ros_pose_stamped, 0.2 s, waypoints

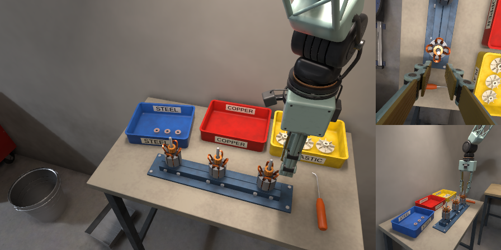R 633 -550 155, 2 -1 -100, 95 -31 2, 33. Base. Camera 212 -343 701, 72 6 -69, 3 -100 -6
pose: {position: {x: 0.6330, y: -0.5499, z: 0.1549}, orientation: {x: 0.808, y: 0.589, z: 0.003, w: 0.011}}
gripper: {position: 0.0335}
base: {forward: 0.0000, left: 0.0000, turn_left: 0.000}

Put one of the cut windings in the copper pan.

pose: {position: {x: 0.6290, y: -0.5456, z: 0.1229}, orientation: {x: 0.808, y: 0.589, z: 0.001, w: 0.000}}
base: {forward: -0.0001, left: 0.0003, turn_left: 0.000}
